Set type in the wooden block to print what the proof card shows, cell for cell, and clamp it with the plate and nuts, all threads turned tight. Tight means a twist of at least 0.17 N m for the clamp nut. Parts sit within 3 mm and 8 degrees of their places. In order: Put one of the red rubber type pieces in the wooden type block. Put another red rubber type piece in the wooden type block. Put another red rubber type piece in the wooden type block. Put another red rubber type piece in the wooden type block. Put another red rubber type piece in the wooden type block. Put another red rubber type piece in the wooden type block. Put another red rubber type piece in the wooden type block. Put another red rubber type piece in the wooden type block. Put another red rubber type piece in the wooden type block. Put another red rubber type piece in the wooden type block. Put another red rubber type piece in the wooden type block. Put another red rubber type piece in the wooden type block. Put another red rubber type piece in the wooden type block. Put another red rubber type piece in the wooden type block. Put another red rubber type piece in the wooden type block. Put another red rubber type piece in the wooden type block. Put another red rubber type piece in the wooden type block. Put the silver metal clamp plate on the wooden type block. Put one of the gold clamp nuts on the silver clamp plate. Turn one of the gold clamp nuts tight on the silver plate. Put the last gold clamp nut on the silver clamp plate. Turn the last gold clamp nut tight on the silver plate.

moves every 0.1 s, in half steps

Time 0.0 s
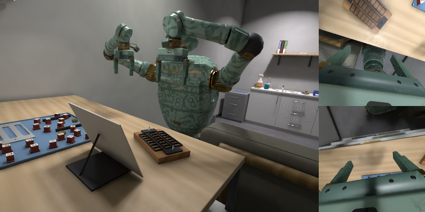C514 R452524502501600500581499442110e418495559 L514524428501600501419500558110e584483424

hold
L502498500 B501499503
B503498511
L500500500 B506496523
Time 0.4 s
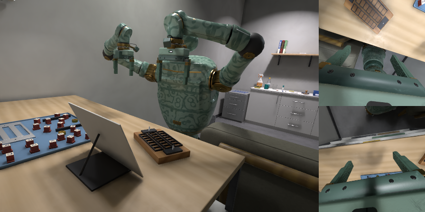C514 R452524499501600500583499444110e417495557 L515524426501600501417500556110e585483424

R502498500 B508494534
B511492545
B514490554
B516488563
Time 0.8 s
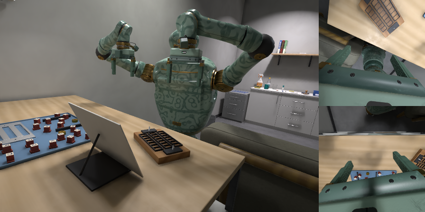C514 R455524483501600500590499456110e413495538 L527524419501600501410500544110e596483427

B518487569
B519487575
B520486579
B521486581
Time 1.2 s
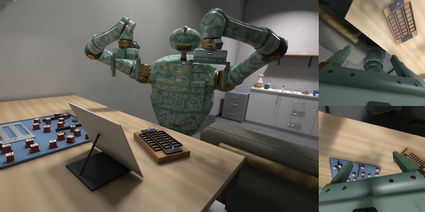C514 R463524458501600500597499477110e410495503 L549524412500600501403500523110e613483434

B521486581
B521486580
B519487575
B518488570
